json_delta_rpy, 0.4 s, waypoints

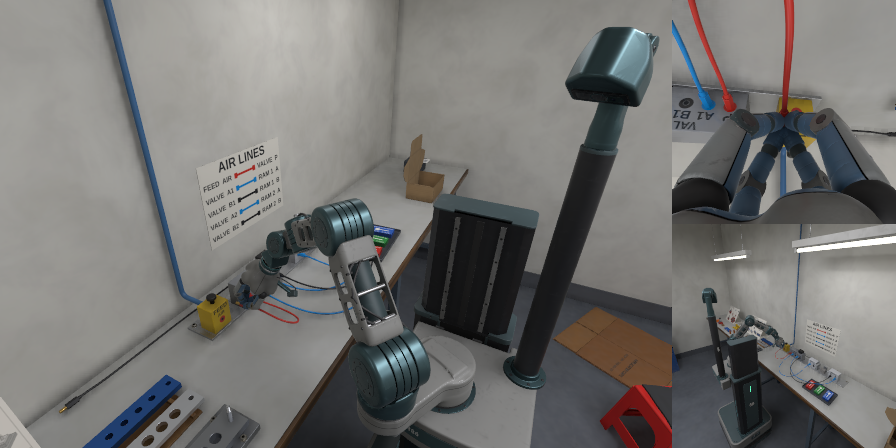R 58 -571 118, 11 -53 -84, 80 -45 38, 1, tips 0 -13 160, 14 0 160, 0 8 158, -8 0 158. Base. Camera 662 88 822, -76 -45 -47, -50 87 -1

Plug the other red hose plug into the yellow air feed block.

{"arm": {"position": {"x": -24.3, "y": -14.5, "z": -1.3}, "rotation": {"roll": 0.1, "pitch": 0.2, "yaw": -11.4}, "grip": 0.00, "thumb": {"thumb_x": 0.0, "thumb_y": 40.0, "thumb_z": -32.0}, "index": {"index_x": -52.9, "index_y": 0.0, "index_z": -51.0}, "middle": {"middle_x": 0.0, "middle_y": -47.0, "middle_z": -48.0}, "ring": {"ring_x": 48.0, "ring_y": 0.0, "ring_z": -48.0}}}
